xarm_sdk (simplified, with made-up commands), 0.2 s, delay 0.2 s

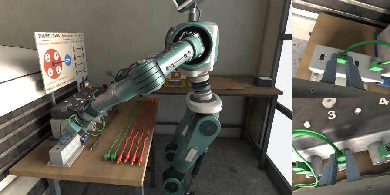R 528 -21 146, 71 0 -71, -1 -100 0, 17. L 571 371 97, 71 -1 -70, 0 -100 1, 17. Base. Camera 117 1041 512, 13 -94 -31, -99 -13 -2
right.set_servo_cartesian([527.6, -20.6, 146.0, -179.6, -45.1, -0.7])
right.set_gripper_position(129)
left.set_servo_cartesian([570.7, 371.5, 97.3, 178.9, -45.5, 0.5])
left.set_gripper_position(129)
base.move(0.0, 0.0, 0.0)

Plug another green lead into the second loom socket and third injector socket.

right.set_servo_cartesian([527.9, -19.8, 131.1, -179.7, -44.7, -0.6])
right.set_gripper_position(0)
left.set_servo_cartesian([570.9, 371.5, 83.2, 178.9, -45.1, 0.5])
left.set_gripper_position(0)
